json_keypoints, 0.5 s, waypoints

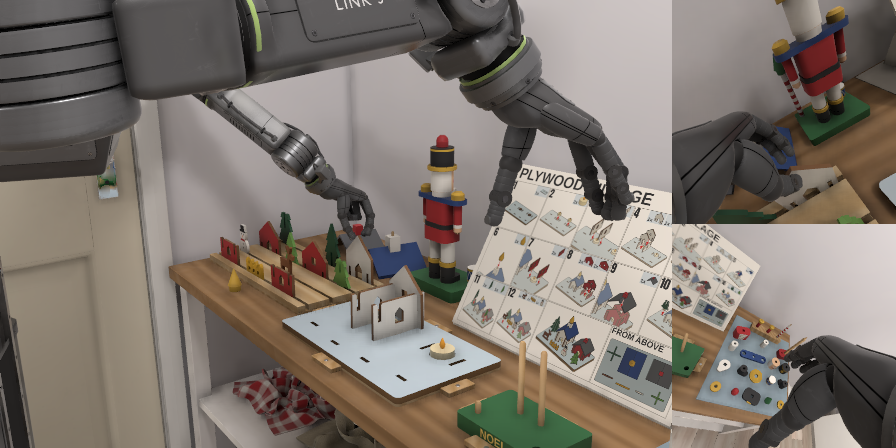R 500 -400 1117, 0 0 -100, 100 0 0, 81, tips 13 -10 103, 18 89 104, 3 90 105, -11 90 102, -24 88 86. L 520 395 873, 13 -23 -96, -93 -37 -4, 20, tips 12 -23 104, 20 -56 105, 5 -55 105, -8 -34 56, -17 -33 50. Base. Camera 203 -954 1280, 19 94 -27, 98 -21 -4
{"right": {"points": [500.3, -400.3, 1237.3, 449.8, -400.2, 1117.4, 550.4, -400.3, 1117.2], "thumb": [12.6, -10.4, 103.3], "index": [17.7, 89.0, 104.3], "middle": [3.3, 89.6, 105.3], "ring": [-10.5, 89.9, 102.2], "little": [-23.6, 87.8, 85.8]}, "left": {"points": [504.3, 422.8, 989.0, 501.5, 387.7, 872.6, 538.7, 402.5, 874.1], "thumb": [12.4, -22.7, 104.5], "index": [19.7, -55.6, 105.2], "middle": [5.2, -55.1, 105.4], "ring": [-8.0, -34.2, 55.7], "little": [-17.5, -32.9, 50.0]}, "base": [0.0, 0.0, 0.000]}

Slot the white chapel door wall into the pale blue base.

{"right": {"points": [500.5, -400.2, 1237.4, 449.8, -400.1, 1117.5, 550.4, -400.1, 1117.2]}, "left": {"points": [504.4, 422.8, 970.9, 501.4, 387.3, 854.6, 538.6, 402.2, 856.0], "thumb": [12.5, -22.7, 104.5], "index": [19.7, -55.7, 105.2], "middle": [4.5, -54.9, 105.3], "little": [-17.3, -32.9, 50.1]}}
